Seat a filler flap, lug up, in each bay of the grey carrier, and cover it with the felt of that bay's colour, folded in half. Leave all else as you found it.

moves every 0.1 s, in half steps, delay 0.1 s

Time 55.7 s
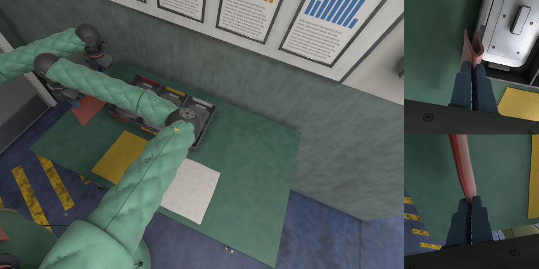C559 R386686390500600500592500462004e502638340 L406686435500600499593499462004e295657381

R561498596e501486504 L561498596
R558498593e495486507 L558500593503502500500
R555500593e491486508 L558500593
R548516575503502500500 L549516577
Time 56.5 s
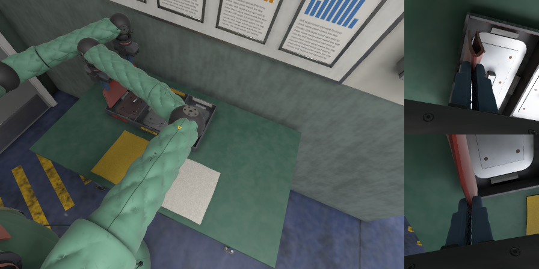C559 R408693424500600500592500461004e504635340 L427693469500600499592500461004e327653392

R534552481510500520500 L532550482510500520500
R544542480511500525500 L542542481511500525500
R542540478511500525500 L544538480511500525500
R541540480511500525500 L541540480511502525500
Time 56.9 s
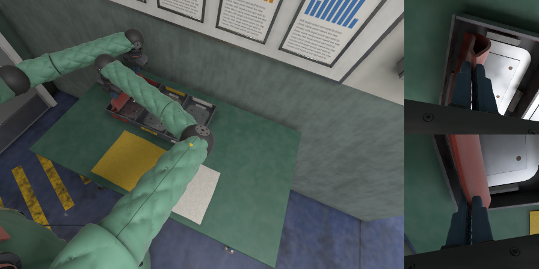C559 R414705421488599505591513462004e513647331 L434705466488599505591513462004e336655391

R539540481511500525500 L539540481511500525500
R541540480510500526500 L541538480511500525500
R542540478510500526500 L542538478511500525500
R544538480511500525500 L542536478511500525500
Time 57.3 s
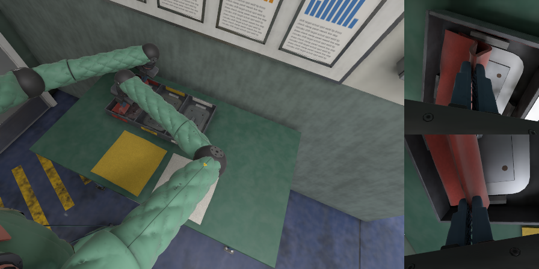C559 R424715417469594513587533464004e525658318 L443715462469594513587534463004e349656391

R541538480511500525500e536544436 L544536480511500525500
R537532481510500523500 L539532481511500522500
R532526485509500519500 L532526485509500519500e583494485
R519516488505500512500 L518514490
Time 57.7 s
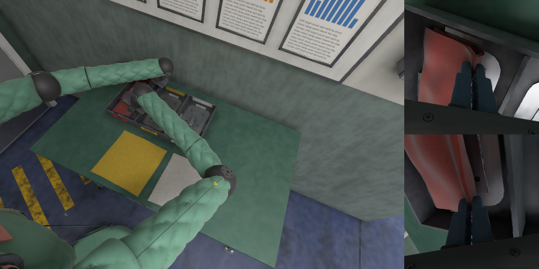C559 R432723413454587520580550466004e534666304 L452723459454587519580550467004e363657389

hold
R496498498 L496498498500500500500
hold
hold
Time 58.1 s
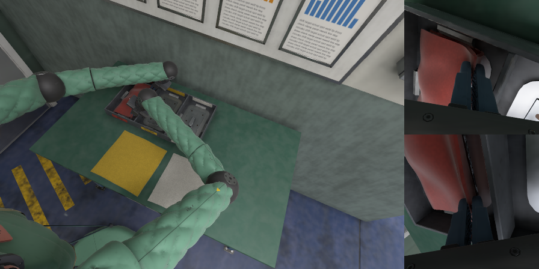C559 R434724413452585521578553467004e536669300 L453724458452585520579552467004e368657388

hold
R497498497 L497498497
R496498498
L495498497
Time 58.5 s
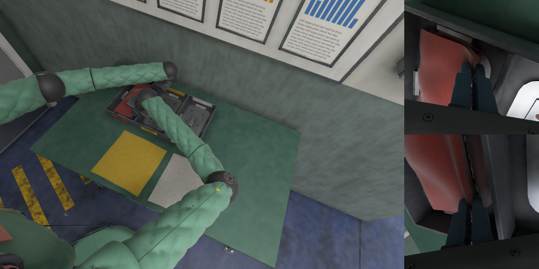C559 R434724413452585521578553467004e536669300 L453724458452585520578553467004e368657388

L497498497
hold
hold
hold
R494494500500500500518 L494494500501500501518
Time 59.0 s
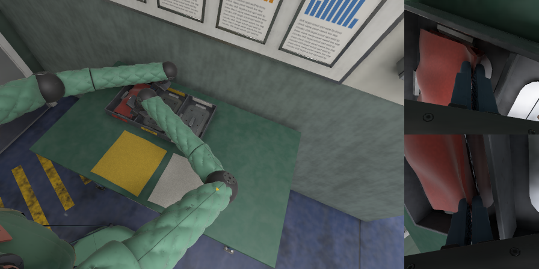C559 R433724413452585521578553467004e535669300 L453724458452585520578552467004e368657388

R493488501 L493488501
R504470496 L504468496
R523450487 L521448487
R537434478 L530434479
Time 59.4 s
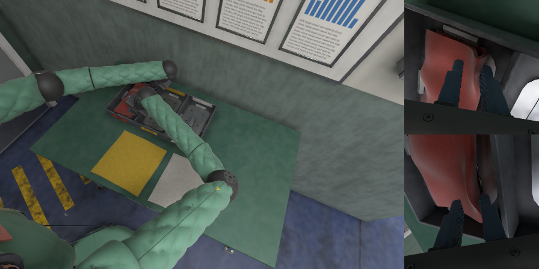C559 R434721413452585521578552467022e536668300 L453721458451585521578553467022e367656389

R546432467 L524432473499500499500
R553452445497500497500e547472466 L492452464498500494500
R557478423495500491500e554474455 L454478455496502490500
R558494411494502487500e554478447 L425494443494502487500e404524503
